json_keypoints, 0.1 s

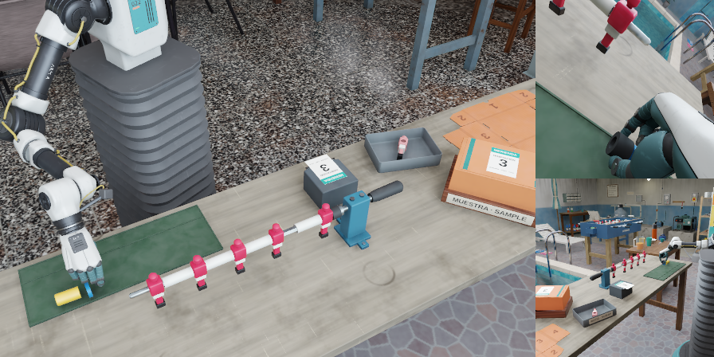R 438 -504 52, 0 0 -100, 96 -29 0, 14, tips 15 26 124, 15 66 125, 6 43 69, -10 40 61, -21 39 55. Base. Camera 1281 -770 1060, -52 53 -67, 73 68 -2
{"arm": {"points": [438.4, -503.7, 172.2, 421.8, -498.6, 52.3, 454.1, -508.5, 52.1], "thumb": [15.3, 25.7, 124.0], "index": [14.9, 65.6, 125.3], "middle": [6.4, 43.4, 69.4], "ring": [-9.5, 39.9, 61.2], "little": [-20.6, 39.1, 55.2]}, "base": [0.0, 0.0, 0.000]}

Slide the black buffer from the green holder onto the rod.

{"arm": {"points": [462.9, -509.8, 200.5, 452.8, -506.4, 80.5, 471.9, -512.5, 80.4], "thumb": [17.1, 47.1, 117.3], "index": [18.4, 44.6, 118.2], "middle": [6.4, 43.4, 67.5], "ring": [-9.6, 39.9, 59.1], "little": [-20.6, 39.1, 53.5]}, "base": [-0.1, 0.1, 0.000]}
